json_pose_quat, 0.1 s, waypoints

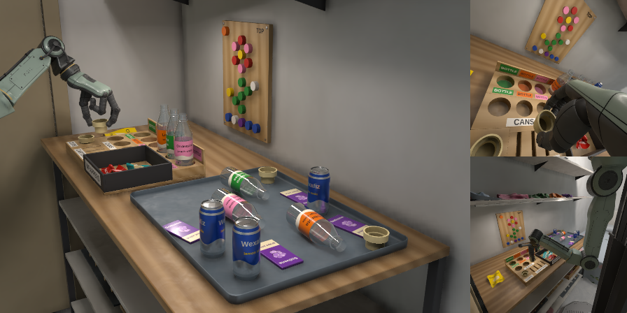R 467 -131 131, 2 -1 -100, 36 -93 2, 44, tips 19 23 149, 31 86 150, 8 87 150, -13 52 67. Base. Camera -825 -1163 523, 87 38 -31, 40 -92 0
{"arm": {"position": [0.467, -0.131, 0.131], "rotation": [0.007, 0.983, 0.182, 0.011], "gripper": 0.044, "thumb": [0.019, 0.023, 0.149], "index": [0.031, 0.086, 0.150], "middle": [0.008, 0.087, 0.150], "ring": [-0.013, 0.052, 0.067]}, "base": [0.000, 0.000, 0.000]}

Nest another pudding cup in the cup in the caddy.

{"arm": {"position": [0.480, -0.104, 0.126], "rotation": [0.002, 0.977, 0.211, 0.009], "gripper": 0.030, "thumb": [0.020, 0.034, 0.148], "index": [0.031, 0.081, 0.149], "middle": [0.008, 0.082, 0.149]}, "base": [0.001, 0.000, 0.001]}
